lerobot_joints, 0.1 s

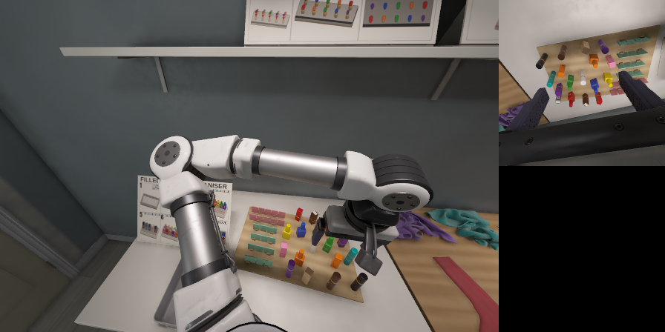R joints -37 110 63 137 66 94 80, 496 -181 337, 16 -1 -99, 8 100 0, 102. Torso joints 684. Base. Camera 257 9 713, 82 8 -57, 10 -99 0
{"j1.pos": -37.1, "j2.pos": 110.1, "j3.pos": 63.2, "j4.pos": 136.5, "j5.pos": 66.3, "j6.pos": 94.1, "j7.pos": 80.2, "grip.pos": 92, "t1.pos": 683.8, "forward.pos": 0.0, "left.pos": 0.0, "turn_left.pos": 0.0}

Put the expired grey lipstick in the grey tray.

{"j1.pos": -33.1, "j2.pos": 108.0, "j3.pos": 70.2, "j4.pos": 131.8, "j5.pos": 72.0, "j6.pos": 92.3, "j7.pos": 86.1, "grip.pos": 56, "t1.pos": 683.7, "forward.pos": -0.1, "left.pos": 0.1, "turn_left.pos": 0.0}
